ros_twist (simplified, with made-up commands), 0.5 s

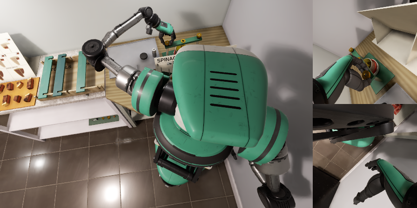R 36 -255 785, -67 -58 -46, 40 23 -89, 96, tips 15 -12 123, 21 106 124, 4 106 125, -13 107 122, -28 104 102. L 446 323 1033, 1 0 -100, -43 90 -1, 21, tips 17 -28 124, 23 -64 125, 6 -64 124, -10 -43 56, -22 -42 51. Base. Camera -212 14 1778, 33 24 -91, 43 -90 -8

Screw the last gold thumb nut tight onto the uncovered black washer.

right_twist: {linear: {x: 0.000, y: 0.000, z: 0.000}, angular: {x: 0.00, y: 0.00, z: 0.00}}
right_gripper: {position: 0.096}
right_thumb: {thumb_x: 0.000, thumb_y: 0.000, thumb_z: 0.000}
right_index: {index_x: 0.000, index_y: 0.000, index_z: 0.000}
right_middle: {middle_x: 0.000, middle_y: 0.000, middle_z: 0.000}
right_ring: {ring_x: 0.000, ring_y: 0.000, ring_z: 0.000}
right_little: {little_x: 0.000, little_y: 0.000, little_z: 0.000}
left_twist: {linear: {x: -0.001, y: 0.001, z: 0.000}, angular: {x: 0.00, y: -0.01, z: -0.65}}
left_gripper: {position: 0.005}
left_thumb: {thumb_x: -0.004, thumb_y: 0.008, thumb_z: 0.002}
left_index: {index_x: 0.000, index_y: 0.000, index_z: 0.000}
left_middle: {middle_x: -0.001, middle_y: -0.006, middle_z: 0.002}
left_ring: {ring_x: 0.000, ring_y: 0.000, ring_z: -0.003}
left_little: {little_x: 0.000, little_y: 0.000, little_z: 0.000}
cmd_vel: {linear: {x: 0.000, y: 0.000}, angular: {z: 0.000}}
